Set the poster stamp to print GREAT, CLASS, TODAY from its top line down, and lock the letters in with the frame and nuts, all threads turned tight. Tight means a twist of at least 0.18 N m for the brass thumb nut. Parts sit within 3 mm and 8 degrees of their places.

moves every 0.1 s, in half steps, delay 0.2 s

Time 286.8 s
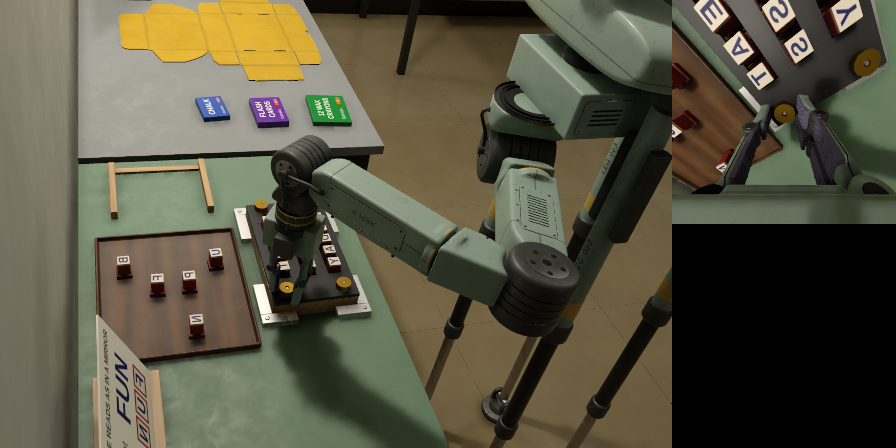C539 R509707456500600500599500488031e586649408

R500500500500380500500e502488500
R500500500502384500500
R500500498502382500500
R500500498500384500500
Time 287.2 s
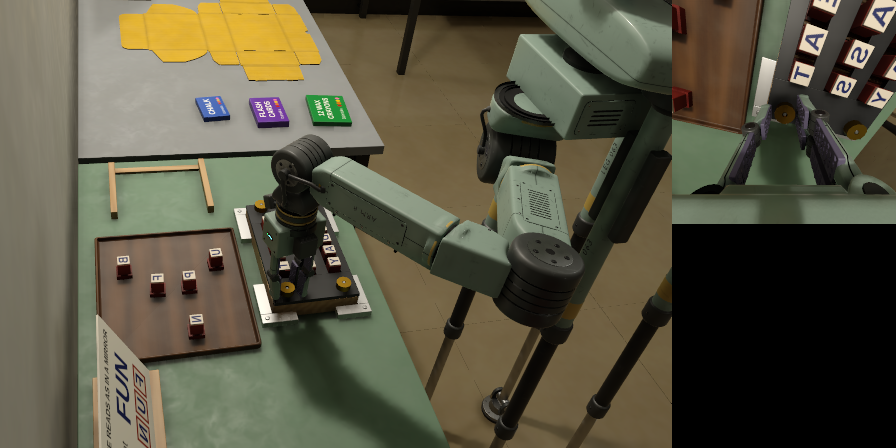C539 R509707456500600500572500569031e586646408

R500500500500382500500
R502500500500384500500e501484502
R502500500500384500500
R500498500500380500500
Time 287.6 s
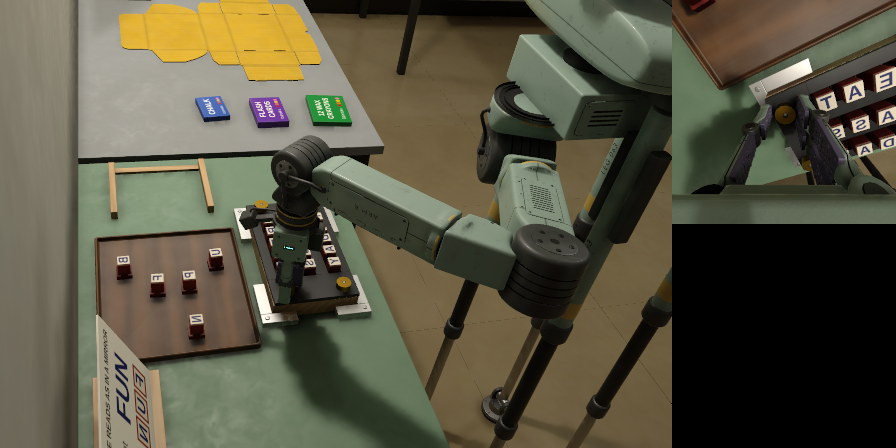C539 R509707456500600500493500600031e586642409

R500498500500384500500
R501500502500384500500
R502500500500380500500
R500500502500382500500e501476506
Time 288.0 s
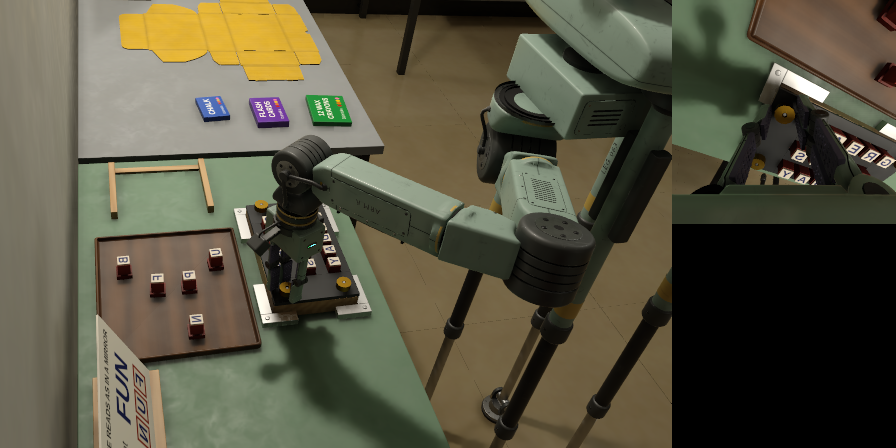C539 R509707456500600500419500559031e587636410

R500500500500384500500
R500500500500386500500
R500500500500402500500e501480506
R500500502500424500500
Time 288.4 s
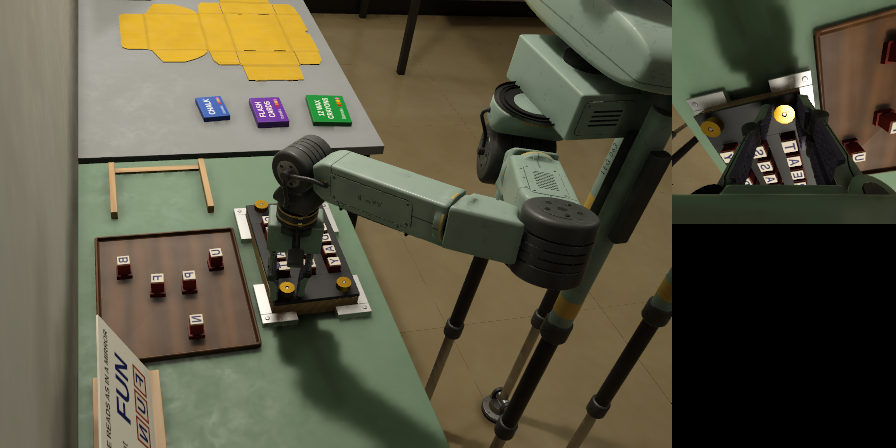C539 R510707456500600500403500475031e587630412

R500500500500458500500
hold
R500500500
hold
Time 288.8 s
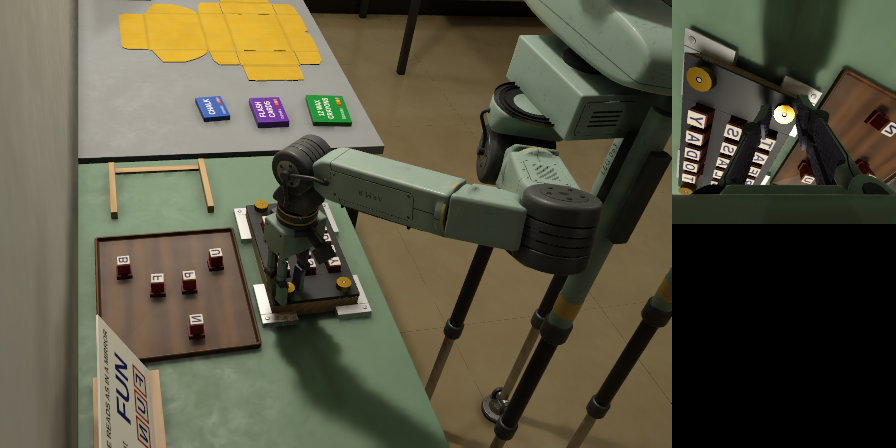C539 R509707456500600500425500434031e587628412

R500500500500504500487
R500500500500530500500
R500500500500560500500
R500500500500588500500
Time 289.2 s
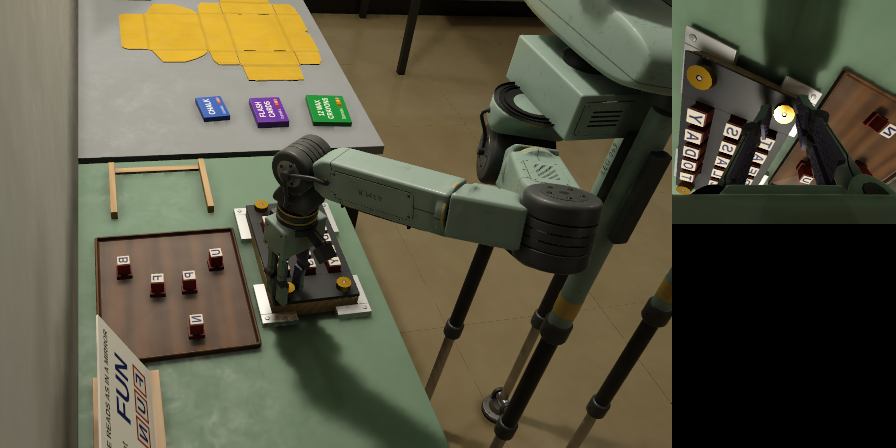C539 R510707456500600500419500441027e587629412

R498500500500606500500
R498500500500616500500
R498500500500616500494e500534490
R498500500500618500500
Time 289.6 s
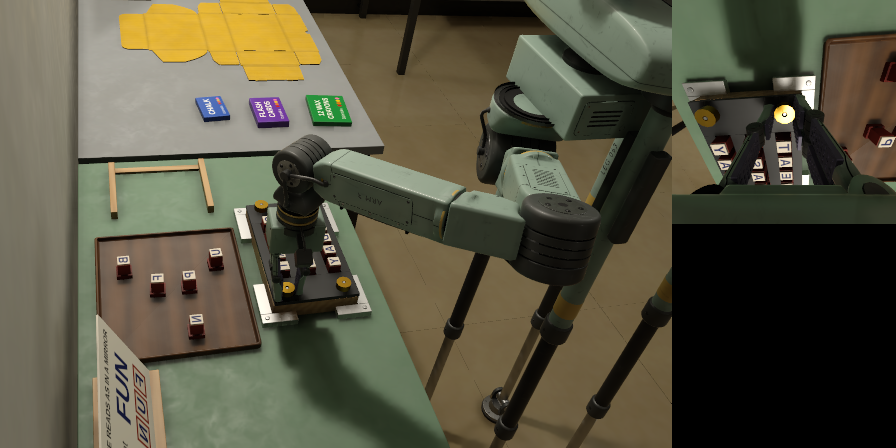C539 R510707456500600500400500501023e587633411

R498500500500618500500
R498500500500620500500
R498500500500618500500
R498500500500616500500
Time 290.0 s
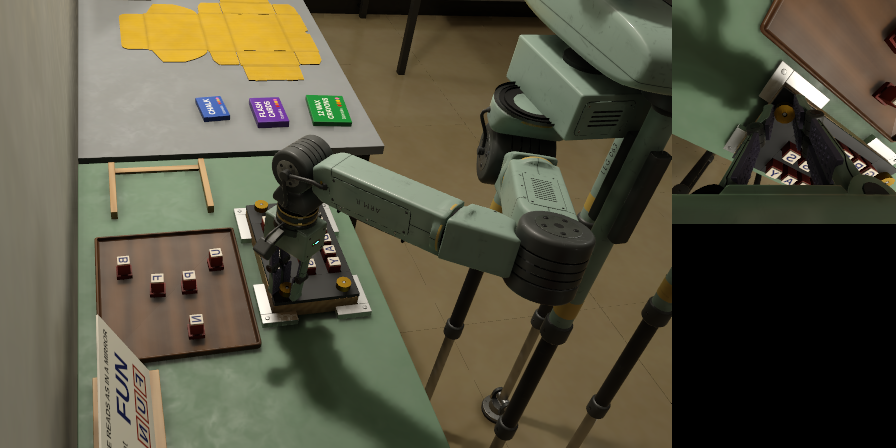C539 R509707456500600500446500584023e586640409

R498500500500618500500
R498500500500618500500
R498500500500620500500
R498500500500618500500e497526497
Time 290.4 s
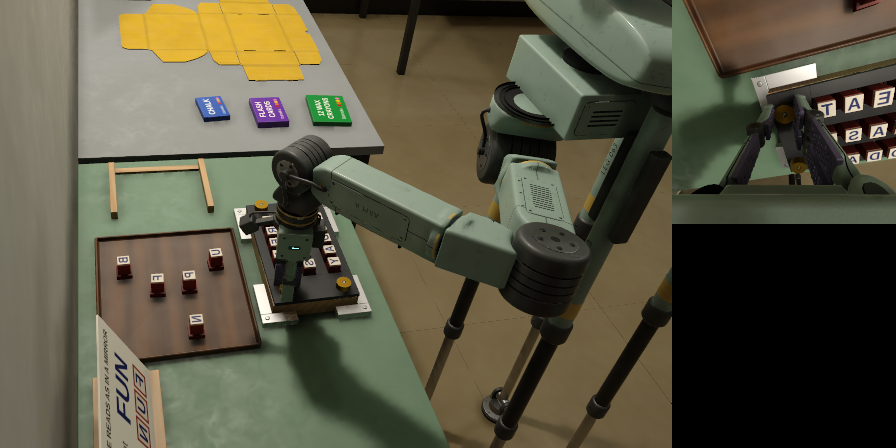C539 R509707456500600500519500598023e586644409

R500500500500618500500
R500500500500618500500
R500500500500620500500
R500502500500620500500
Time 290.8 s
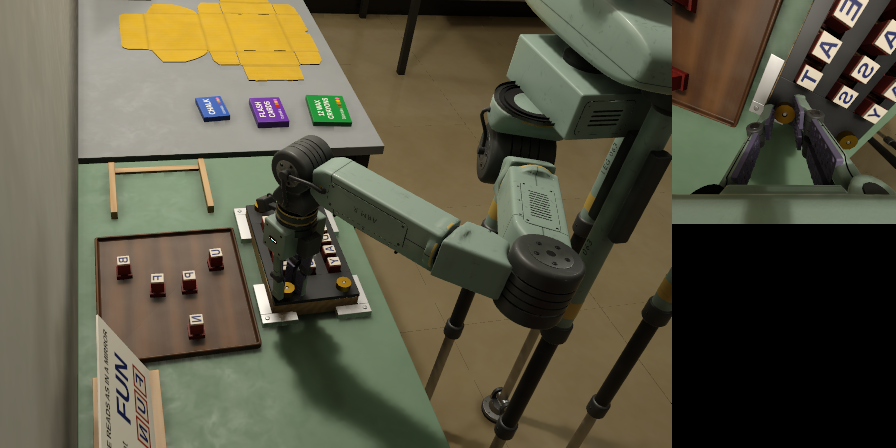C539 R509707456500600500587500549023e586648408

R500502500500616500500
R500502500498616500500
R500502500498616500500
R500502500500620500500e498520500
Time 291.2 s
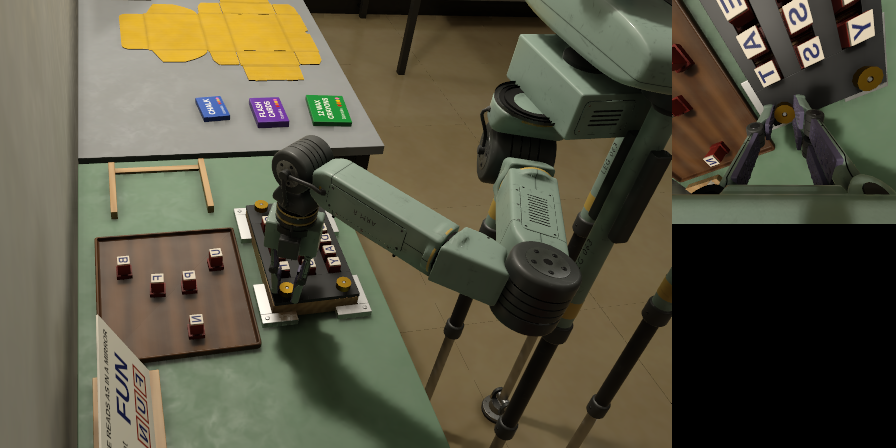C539 R509707456500600500593500464023e586651408

R500502500500618500500
R500502500500618500500
R500502500500614500500
R500502498500598500500
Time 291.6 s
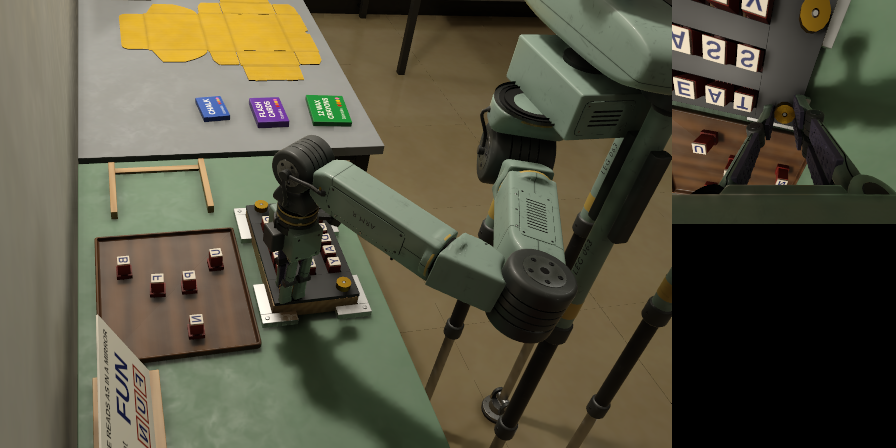C539 R509707456500600500520500402023e585654408

R500502498498572500510
R500500500498514500509
R500500500500456500500
R500500500502414500500
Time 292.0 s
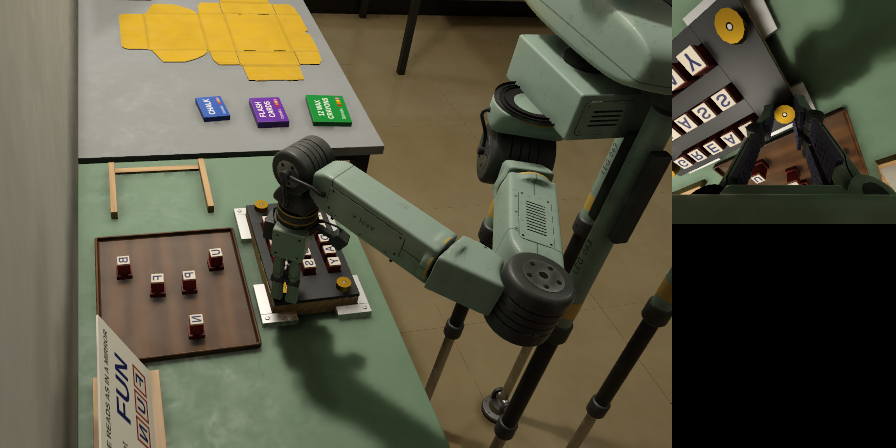C539 R509707456500600500473500404030e585655408

R500500500500394500500e500494500
R498500500500384500500
R498500500500384500500
R500500500500384500500
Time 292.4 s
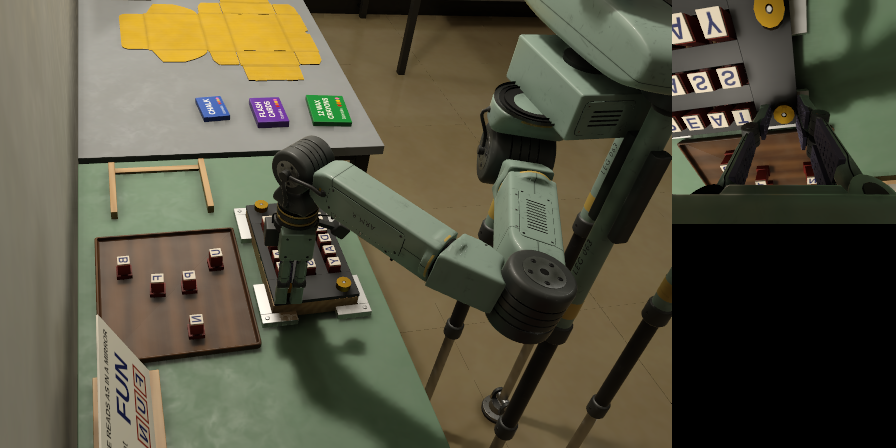C539 R509707456500600500535500406032e585653408

R500500500500384500500
R500500498500382502500
R500500498500384502500e504492499
R500500500502382500500
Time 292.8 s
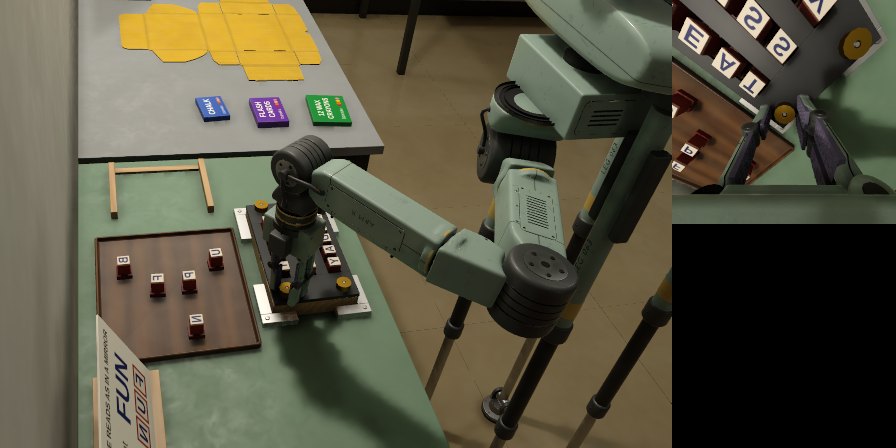C539 R509707456500600500594500466032e585650408

R500500500502382500500
R500500500500384500500
R500500500500382500500
R500500500500382500500
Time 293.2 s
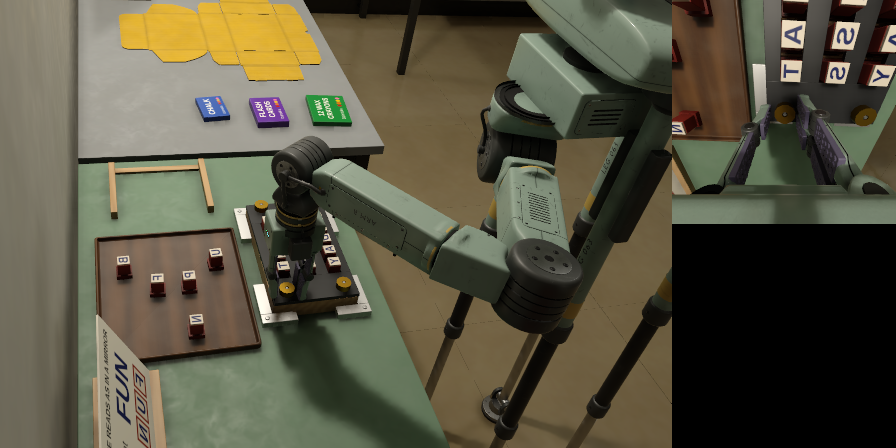C539 R509707456500600500586500550032e586647408

R500500498500382500500
R500500500500382500500
R500500500500384500500e501486502
R502498500500384500500
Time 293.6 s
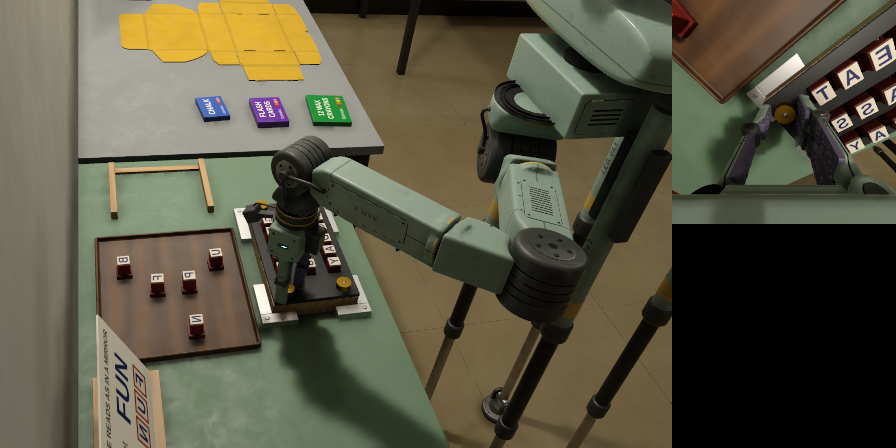C539 R509707456500600500516500599032e586643409

R502498500500382500500
R500500500500384500500
R500502500500382502500
R500500500500382502500e501480504
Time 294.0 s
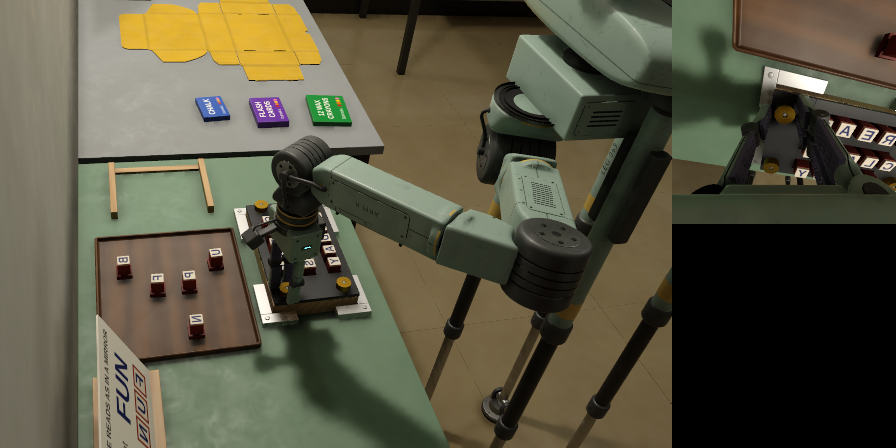C539 R510707456501600500435500576032e586638410

R501498502500382500500
R500500502500382500500
R500500500500386500500
R500500500502404500500
